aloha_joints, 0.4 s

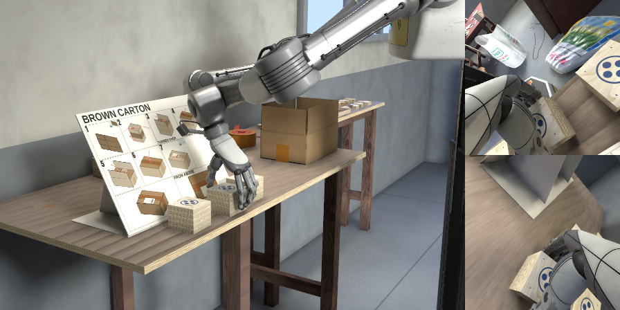R joints 40 36 -42 66 63 -61 -44, 709 -314 47, 0 -28 -96, 44 86 -25, 93, tips 10 -3 134, 25 106 136, 7 106 136, -12 106 131. L joints 53 29 -75 88 78 -92 -146, 545 100 47, 15 -24 -96, 83 -49 26, 93, tips 10 3 134, 25 -106 136, 6 -106 135, -11 -106 131. Torso joints 841. Base. Camera 429 1489 485, 7 -97 -24, -100 -7 0
[0.925, 0.504, -1.303, 1.536, 1.359, -1.602, -2.545, 0.90, 0.010, 0.003, 0.134, 0.025, -0.106, 0.136, 0.006, -0.106, 0.135, -0.011, -0.106, 0.131, 0.699, 0.627, -0.726, 1.160, 1.095, -1.060, -0.764, 0.90, 0.010, -0.003, 0.134, 0.025, 0.106, 0.136, 0.007, 0.106, 0.136, -0.012, 0.106, 0.131, 0.841, 0.000, 0.000, 0.000]

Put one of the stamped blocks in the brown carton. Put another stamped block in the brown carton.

[0.924, 0.504, -1.303, 1.538, 1.356, -1.600, -2.542, 0.83, 0.011, -0.002, 0.134, 0.025, -0.102, 0.136, 0.006, -0.101, 0.135, -0.011, -0.100, 0.131, 0.699, 0.625, -0.727, 1.159, 1.092, -1.058, -0.764, 0.82, 0.011, 0.003, 0.135, 0.025, 0.102, 0.136, 0.007, 0.102, 0.136, -0.012, 0.100, 0.131, 0.841, 0.000, 0.000, 0.000]
